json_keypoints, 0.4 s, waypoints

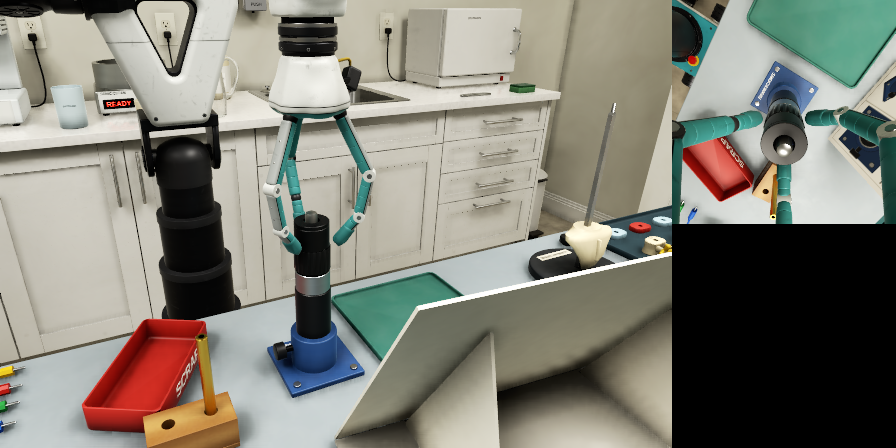R 434 88 188, 0 0 -100, 100 4 0, 49, tips 0 -31 199, 27 15 199, -27 15 199. Base. Camera 927 -98 432, -84 37 -40, 40 91 0
{"arm": {"points": [433.7, 88.6, 308.5, 399.2, 87.0, 188.5, 468.2, 89.9, 188.5], "thumb": [0.0, -31.2, 199.4], "index": [27.0, 15.2, 199.1], "middle": [-26.5, 15.3, 199.0]}, "base": [0.0, 0.0, 0.000]}

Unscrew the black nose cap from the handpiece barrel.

{"arm": {"points": [433.9, 88.7, 309.3, 409.0, 112.8, 189.4, 458.5, 64.9, 189.3], "thumb": [0.0, -30.4, 199.0], "index": [27.4, 15.3, 199.2], "middle": [-26.9, 15.4, 199.1]}}
